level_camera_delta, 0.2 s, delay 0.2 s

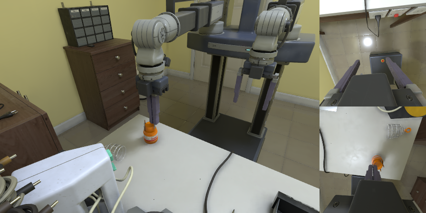R -28 310 434, 0 100 0, -83 0 56, 2. L 289 310 515, 0 100 0, -80 0 60, 80. Camera 1147, -2 52 85, 100 4 0

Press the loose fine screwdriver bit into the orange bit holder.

R500509500500500500498 L500509499
